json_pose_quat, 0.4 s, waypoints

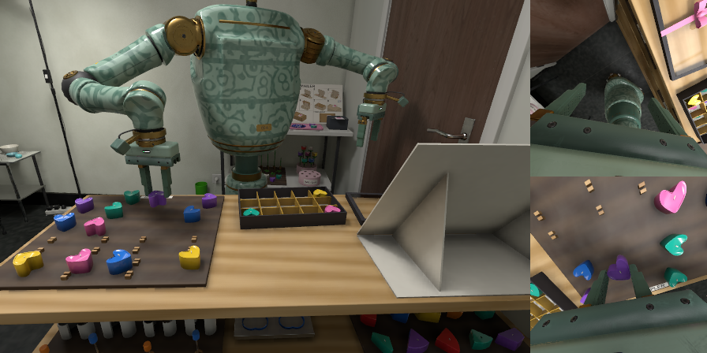R 329 -388 82, 1 1 -100, -59 -81 -1, 38. L 353 285 148, 0 -1 -100, 35 -94 0, 110. Base. Camera 985 -452 366, -82 45 -37, 47 88 2
{"right": {"position": [0.329, -0.388, 0.082], "rotation": [0.004, -0.951, 0.308, -0.003], "gripper": 0.038}, "left": {"position": [0.353, 0.285, 0.148], "rotation": [0.003, 0.984, 0.179, -0.003], "gripper": 0.110}, "base": [0.000, 0.000, 0.000]}

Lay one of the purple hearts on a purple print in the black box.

{"right": {"position": [0.342, -0.230, 0.091], "rotation": [0.003, -0.895, 0.446, -0.001], "gripper": 0.036}, "left": {"position": [0.353, 0.286, 0.149]}}
